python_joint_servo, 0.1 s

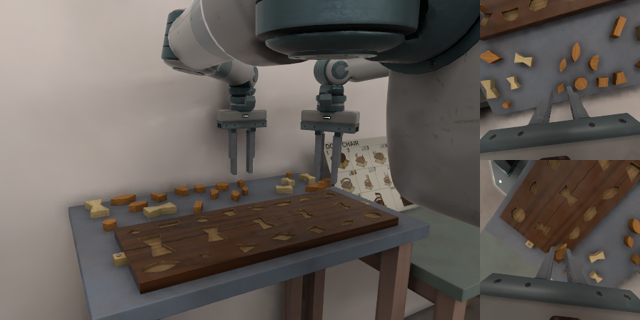R joints 90 37 -100 113 86 -81 132, 547 -162 63, 0 0 -100, 83 56 0, 25. L joints 89 -2 -103 45 98 -80 43, 752 -31 51, 0 0 -100, 7 100 0, 36. Torso joints 637. Base. Camera -144 420 318, 87 -43 -23, -44 -90 0
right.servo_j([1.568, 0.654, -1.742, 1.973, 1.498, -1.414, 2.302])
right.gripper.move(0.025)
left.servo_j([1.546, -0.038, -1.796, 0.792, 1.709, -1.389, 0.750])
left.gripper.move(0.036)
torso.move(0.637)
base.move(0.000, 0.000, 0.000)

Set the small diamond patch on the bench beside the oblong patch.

right.servo_j([1.552, 0.674, -1.753, 1.987, 1.477, -1.401, 2.291])
right.gripper.move(0.014)
left.servo_j([1.516, -0.057, -1.837, 0.752, 1.724, -1.348, 0.720])
left.gripper.move(0.032)
